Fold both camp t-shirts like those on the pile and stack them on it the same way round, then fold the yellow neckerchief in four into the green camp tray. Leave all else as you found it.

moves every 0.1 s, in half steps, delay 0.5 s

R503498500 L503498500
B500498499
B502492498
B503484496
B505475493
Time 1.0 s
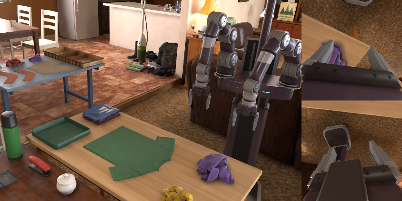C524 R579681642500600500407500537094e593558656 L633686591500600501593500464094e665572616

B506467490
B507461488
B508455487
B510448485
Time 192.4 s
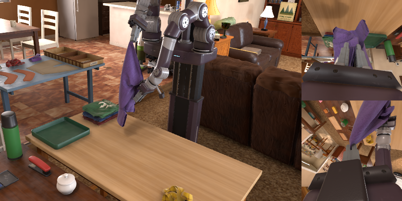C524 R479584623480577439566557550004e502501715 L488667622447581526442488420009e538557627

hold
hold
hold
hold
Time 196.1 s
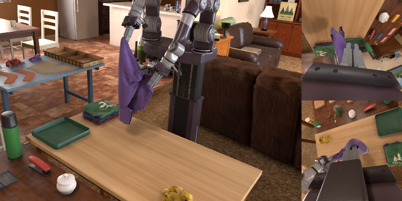C524 R469586631473578443421517560004e501500716 L506639606448585490450461423007e561535646

R498498504502492506500 L504488499497500500500
R495498509507482515500 L509474495494498499500
R491500512509476521500 L512466493493496498500
R490500513510474523500 L514464492492496499500
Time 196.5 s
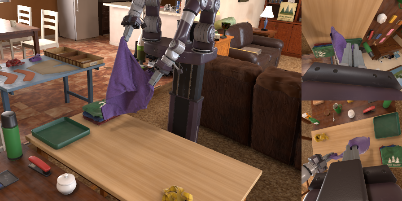C524 R468585631473578444419513557004e501499716 L507637606449585489450460423007e562533647

R489498511511474521500 L511462491492498499500
R489498511511474521500 L510464493492498496500
R489500511511474521500 L508466494492496496500
R487498510510476520500 L506466495493496498500
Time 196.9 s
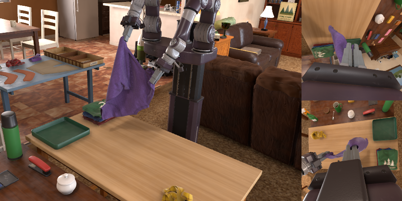C524 R467586632472578444413505549004e501499717 L508633604449585486451458423007e563531648

R489498511510474520500 L506464495492498499500
R490500510511474521500 L506464495490498497500
R490500510513474520500 L508464497492498496500
R489498511513474520500 L506466495493498498500
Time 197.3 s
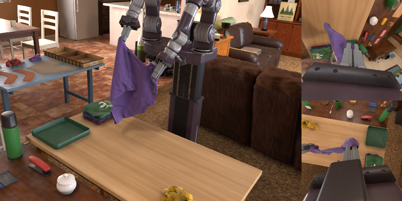C524 R464586634471578445405484528004e501499717 L511625602452585479452454425007e566524653

R489500511512474519500 L505466496493498498500
R489500511512474519500 L505464496492496499500
R489500511511474521500 L505464496492496499500
R489500511511474521500 L506462495490496497500
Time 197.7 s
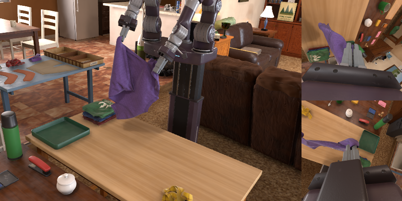C524 R462587636470578445405470510004e500499717 L512618601453584473453451427007e568520655

R489500511513474520500 L506464498492498496500
R490500510513474520500 L503464498493498498500
R487500510512474519500 L505464496492498499500
R487500510512474519500 L505462496492496499500
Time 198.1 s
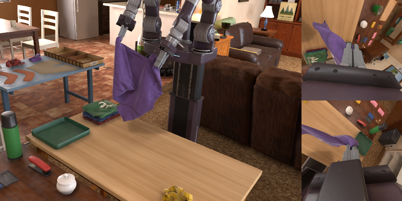C524 R460587638469579447411457487004e500499718 L513610600455583467454447429007e569515658

R490498510511476517500 L503464498493496498500
R492498509508482514500 L502474499495498496500
R492500506507484512500 L502478499496498498500
R492500506507484512500 L502478499496498498500
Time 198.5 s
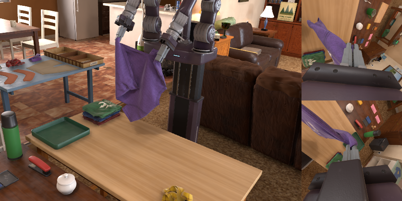C524 R457588639468579448423446466004e500499718 L514602599457582461454443432007e570508660

R493500508507484512500 L503476500494498499500
R495498509508482514500e502506506 L503472500493496498500e512498519
R495498509507484512500e505512509 L501474502495496496500e516506521
R498500507505492506500e503512508 L504486502496496495500e509508515
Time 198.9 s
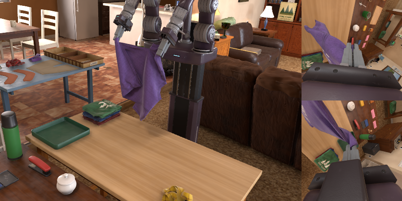C524 R455588641467579448437441450004e499499718 L515596598460580456454441434007e570501661

L501490502495496496500e502500506
Le498500501
hold
hold
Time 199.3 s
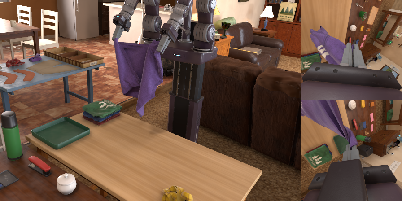C524 R453589642466579448450438439004e498498717 L515591598459579454455439435007e572498663

hold
hold
hold
R502498503
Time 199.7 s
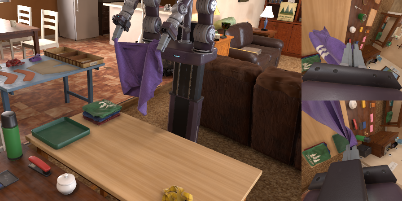C524 R453588642466579449452438437004e499500718 L515590598461579452455438436007e573499665

L501498504
R501498502
L502500503
R501498502
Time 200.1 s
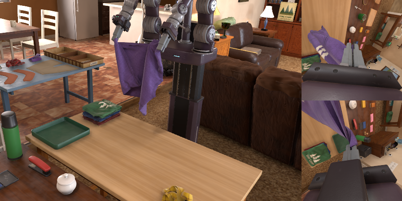C524 R453589642466579449452439437004e499499718 L515590598461579452455438436007e573499665

hold
hold
hold
hold
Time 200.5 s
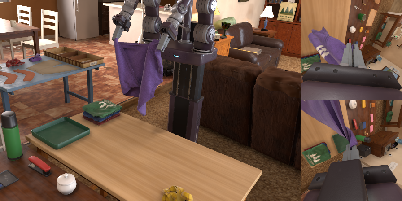C524 R453589642466579449452439437004e499499718 L515589598461579452455438436007e573499665

hold
hold
hold
hold
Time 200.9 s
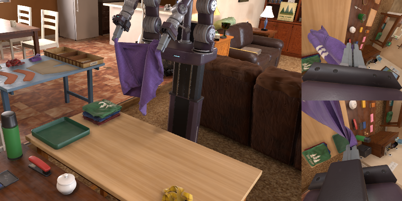C524 R453589642466579449452439437004e499499718 L515590598461579452455438436007e573499665

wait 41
R501500502
R501506502e500508500 L501506502e500506500
R501518502e501522502 L501520502e500520500
R500532503e501536502 L502534503e500536500
R500544503e499544498 L500544503e499542498
R501554502e496546495 L500554503e495546494
R501552502e496546495 L500552503e496546495
R501544502e500544500 L501546502e499544498
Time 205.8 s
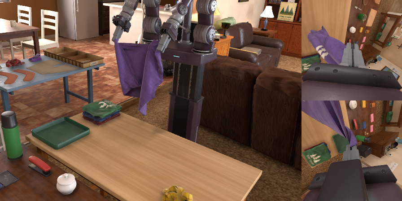C524 R453590642466579449452439437004e499500718 L515591598461579452455438436007e573500665

R502542503e500544500 L502542503e500542500
R502540503e500544500 L502542503e500542500
R501538502e501542502 L501540504e500542500
R501540502e500542500 L500540503e500542500
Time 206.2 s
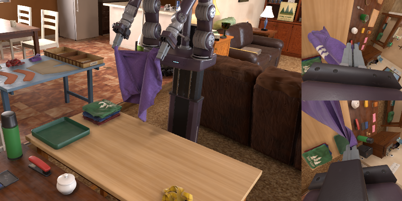C524 R453601642466579449452439437004e498509717 L515602598461579452454439436007e573509664

R501540502e500542500 L501540502e500542500
R500532503e502540506 L501532502e504540505
R500516503e505530509 L502518503e506530508
Re502514506
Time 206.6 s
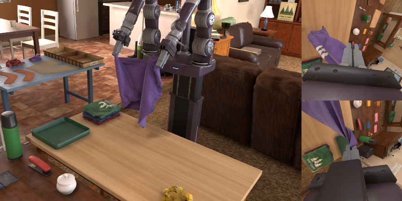C524 R453610642466579449452438437004e498519717 L515611598461579452455438436007e572518664

hold
hold
hold
R500500500
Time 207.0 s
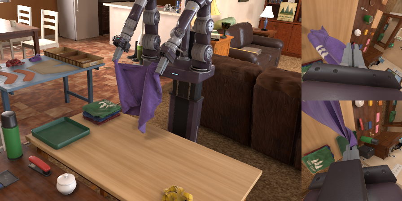C524 R453618642466579449452438437004e499528718 L515619598462578451455438436007e573527664

R494500492 L493498490
R472498464500500503500 L471496462498500501500
R452498434498500504500 L451494437
R443498423498500504500 L441496424497500500500
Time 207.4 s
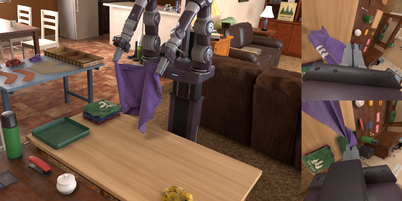C524 R453618642466579449452438437004e499529718 L515620598461579451455438436007e573529665

R443498425496500505500 L441496424496500501500
R445496431 L446494430494500502500
R448494436496500505500 L453492435
R452494441495500506500 L455492439495500504500
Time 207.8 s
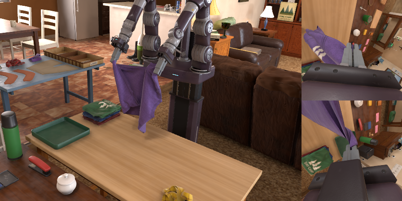C524 R450618637465578449453438437004e497530715 L511619593461578451455438436007e570530662

R454496440495500506500 L454494437492500503500
R452496438496502505500 L454496437
R452496438496502505500 L454498437495500504500
R451500437494500505500 L453500435494500505500
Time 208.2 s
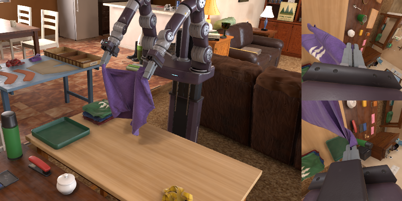C524 R438619620464577448454437438004e489535701 L498619576462577449455436437007e560534650

R451504437494500505500 L453502435494500505500
R451504439494500505500 L454504440494500505500
R456506446494500505500 L459506446494498505500
R467510457494500505500 L469508456494500505500
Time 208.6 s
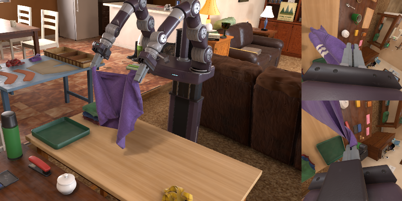C524 R428618606461575447456434439004e483542690 L488618562461575447456434439007e552541640

R479512473 L479512473
R495516494 L494516492497500502500
R509522511 L507520510498500501500
R517528522500500500500 L515528523502500499500
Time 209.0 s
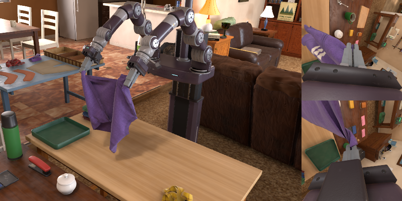C524 R417620592460572444457431441004e476552680 L478620548459572445457431441007e545551630

R520532530503500498500 L520532530
R523532533505500496500 L523534533503500498500
R525530536506500495500 L526530533505500496500
R530526540506500495500 L529526538506500495500
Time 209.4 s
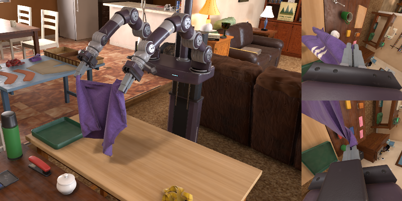C524 R414624587458571443459429443004e472559675 L474624542458571443458429443007e541558625

R534524544508500497500 L533522543506500495500
R537520548508500497500 L535522549508500494500
R539520551508500494500 L537522552508500494500
R540520552508500494500 L539522554508500494500
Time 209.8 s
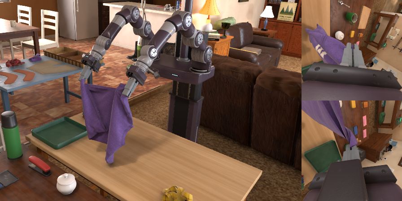C524 R418632594460573444457431441004e474556677 L479632549459573445457431441007e542555628

R541522554508500494500 L540522555508500494500
R540524552508500494500 L540524555508500494500
R540526552508500494500 L539526554508500494500
R540526552510500493500 L536528553508500494500
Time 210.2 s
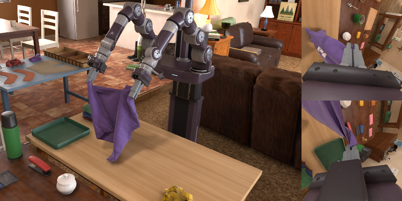C524 R425636602462576448455435438004e476553680 L485636558462577448455436438007e544552630

R540528552511500494500 L536528553510500493500
R540530552511500494500 L539530554510500493500
R540528552510500493500 L539532554510500493500
R540530552511500491500 L539530554510500493500
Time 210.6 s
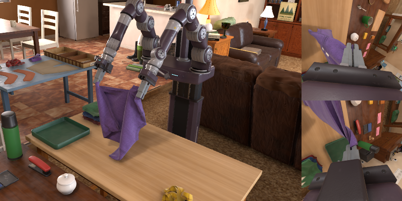C524 R432641613465580452453441435004e479549685 L494641569465581453452441435007e547547634

R535526546510500493500 L535528549510500493500
R521516527 L519516528
L506506511
R502502503
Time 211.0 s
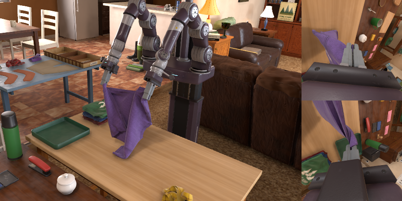C524 R440647624469585458450447431004e482547688 L501647580469585458450448431007e550546638

R501500502
hold
hold
R502504503e496504495 L502506503e498506497
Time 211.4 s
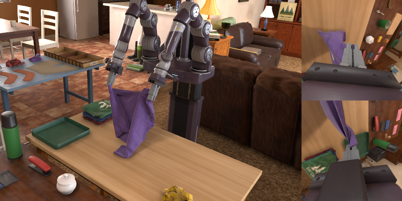C524 R446652632472588462448453429004e483547691 L507652587472588462448453429007e552546641

R501520502e495518494 L502520503e498520497
R501536502e496536495 L501536502e498536497
R501544502e499546498 L501546502e499546498
R501544502e500546500 L501544502e500546500
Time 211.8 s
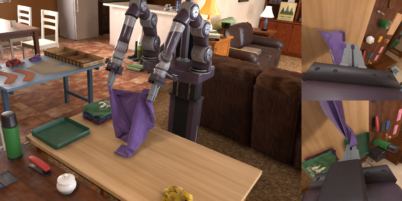C524 R446652632473588462448453429004e483547691 L506652587472588462448453429007e552546641

R502544503e499546498 L502542503e500546500
R502542503e499544498 L502540503e500544500
R501542502e499544498 L501540502e499544498
R501534502e500538500 L501534502e499538498
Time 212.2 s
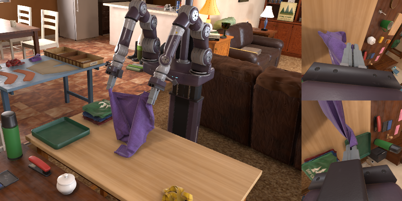C524 R446658632472588462448453429004e483551690 L507658587472588463448453429007e551550640

R501520502e500524503 L501522502e500524500
Re498510501 Le500510500
hold
hold
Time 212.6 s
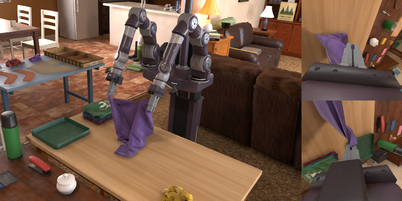C524 R446668632472588462448453429004e483561690 L507668587472588462448453429007e551560640

hold
hold
hold
hold
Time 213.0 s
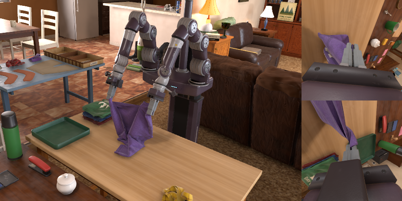C524 R446672631472588462448453429004e483566690 L507672587472588462448453429007e552566641

L502498503e504506505
Le505508506
Le505508506
hold
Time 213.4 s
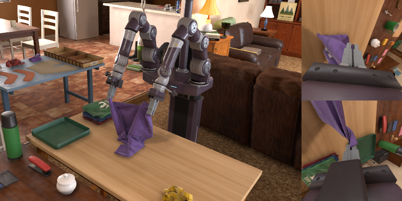C524 R446672631472588462448453429004e483566690 L507672587472588462448453429007e552566640

hold
R500500503
hold
Re502508506 Le511518514
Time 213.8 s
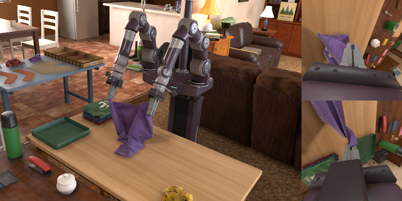C524 R446672631472588462448453429004e483566690 L507672587472588462448453429007e552566641

hold
R502496503501500502500
R511498517504500499500 L512500519503500498500
R529504541506500495500 L529506541508500494500
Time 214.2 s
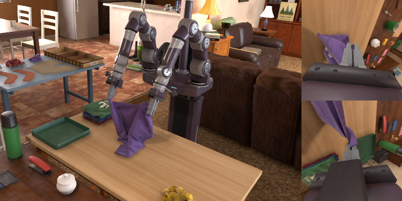C524 R446672632472588462448453429004e483566690 L507672587472588462448453429007e553567642

R540508558508500494500 L541508557510500493500
R545510561511500494500 L545510561508500494500
R544514560512500493500 L544514557510498493500
R540520555511500491500 L540518552511500491500
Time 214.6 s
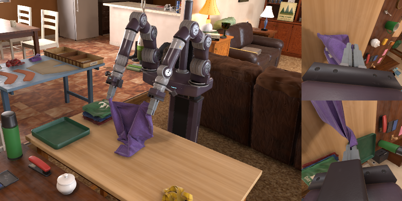C524 R447672633473589463448454428004e484567692 L508672589473589463448454428007e555569644

R538528549511500491500 L536526550511500491500
R537534548511500491500 L535534549510500493500
R538540549510498493500 L535540549510500493500
R537544548510500493500 L535546549510500493500
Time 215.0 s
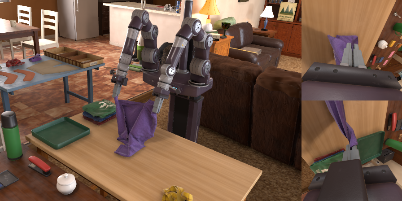C524 R454673644476592468446460426004e487564696 L515674599477592468446460426007e558566648

R534548547510500493500 L533548546510500493500
R533550546510500493500 L531550544510500493500
R531550544510500493500 L530550542510500493500
R530546542510500493500 L530548540510500493500
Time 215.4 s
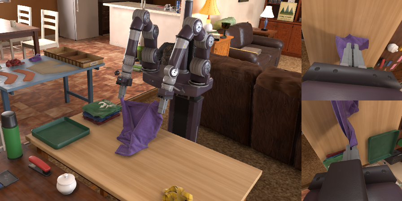C524 R462680654482595476444470423004e488564697 L523680610482595475444469423007e559566651

R530546540508500494500 L530546540509500495500
R529546538509500495500 L529546541509500495500
R528546539509500495500 L528548539508500494500
R526544538508500494500 L528548536508500494500
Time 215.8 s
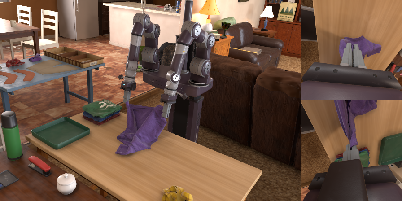C524 R469691664487597482443478421004e489570698 L530691620487597482443478421007e558571651

R525544536507500492500 L527544535508500494500
R524544535508500494500 L524542532506500495500
R523542533506500495500 L522542529506500495500
R523540530506500495500 L522542529508500497500
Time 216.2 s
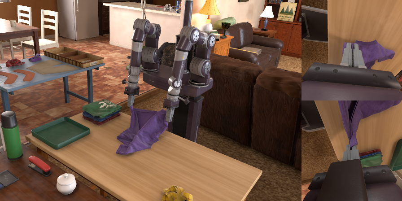C524 R476703674491599490442487420004e490580697 L537704629492599489442486420007e557580650

R521540527506500495500 L522542529508500497500
R518538527506500495500 L521538527506500495500
R517532525505500496500 L517532525505500496500
R515524523503500498500 L515526523503500498500
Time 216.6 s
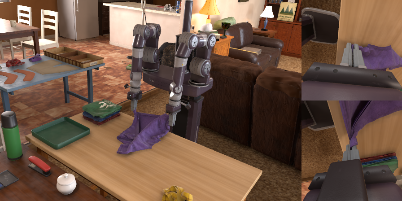C524 R480712680495600495441493419004e489586696 L542712635496600493442492419007e556586650

R516518521 L513518523504500499500
R513514517e501514494 L513514520e490512493
R505510514501500502500e496508488 L511510511500500500500e492508496
Re495506491 Le496504498
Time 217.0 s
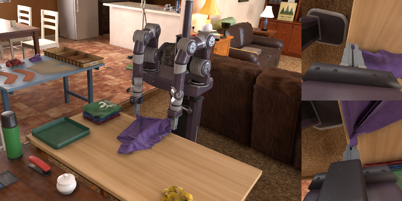C524 R484721686499600499441499419004e489594695 L546721641499600499441499419007e554594649

hold
hold
R501498502
hold
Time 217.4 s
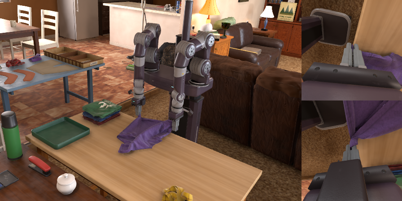C524 R488725690500600500441501419004e490599695 L549726645500600501442501419007e553599649

hold
hold
hold
R484500482e485502484
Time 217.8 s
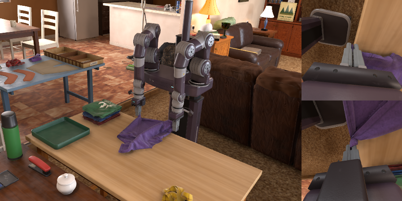C524 R488726690500600501441501419004e490599694 L549726645500600500442500419007e553599649

R469502463e474504472
R469502463498500501500e475504471
R478502474498500501511e479502476
R487500487498500501500e485500484
R493498498498500501524e489498489
R497498502e490498490 Le500500500
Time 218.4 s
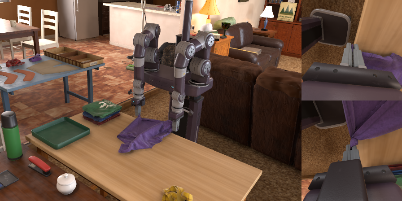C524 R486726689500600501441501419004e489599693 L549726645500600500442500419007e553599649

R496496501500500500514e491498492 Le502500503
R497490502e493492498
R494480499500500500514e494482499 Le500500500
R491458495e493460500 Le501500502
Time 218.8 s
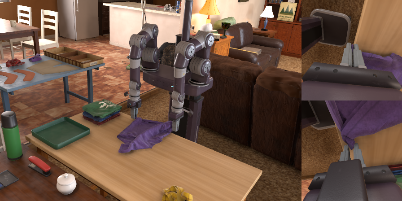C524 R481726682500600500441500419015e485600688 L549726645500600500441500419007e553599649

R487438490500500500510e500442510 Le502500503
R487440483
R488452474500500500505
R492464453
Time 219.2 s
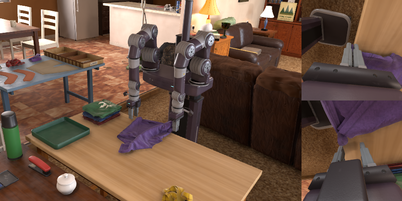C524 R480725682500600500441500419044e483599687 L549726645500600500442500419007e553599649

R498474431500500500505
R506480412
R513482402500500500506
R516486399
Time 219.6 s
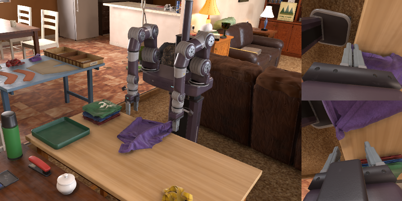C524 R477714680500600499441499419068e483588689 L549726645500600500442500419007e553599649

R518492403
R517496411
R518500418
R517506424
